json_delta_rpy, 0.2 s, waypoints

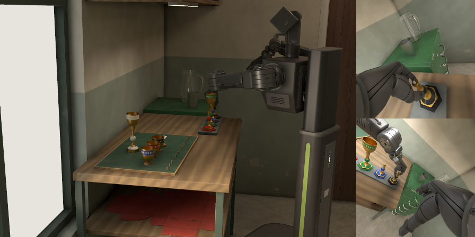R 441 -340 1029, 0 0 -100, 97 26 0, 81, tips 13 -10 103, 18 89 104, 3 90 105, -11 90 102, -24 88 86. L 615 -183 863, -6 -20 -98, -95 31 0, 14, tips 13 -21 105, 12 -57 106, 6 -38 54, -9 -35 50, -19 -34 45. Base. Camera -925 1950 1394, 63 -74 -23, -76 -65 1

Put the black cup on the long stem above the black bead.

{"right": {"rotation": {"roll": -0.1, "pitch": 0.0, "yaw": 0.0}, "thumb": {"thumb_x": -0.1, "thumb_y": 0.1, "thumb_z": 0.0}}, "left": {"position": {"x": 0.0, "y": 0.9, "z": 2.1}, "grip": 0.18, "thumb": {"thumb_x": 0.1, "thumb_y": 1.1, "thumb_z": 0.0}, "index": {"index_x": -0.2, "index_y": -0.5, "index_z": 0.0}, "middle": {"middle_x": 0.0, "middle_y": 1.3, "middle_z": 4.0}, "ring": {"ring_x": 0.0, "ring_y": 1.0, "ring_z": 4.3}, "little": {"little_x": 0.5, "little_y": 0.4, "little_z": 3.4}}, "base": {"forward": 0.0, "left": -0.2, "turn_left": 0.0}}
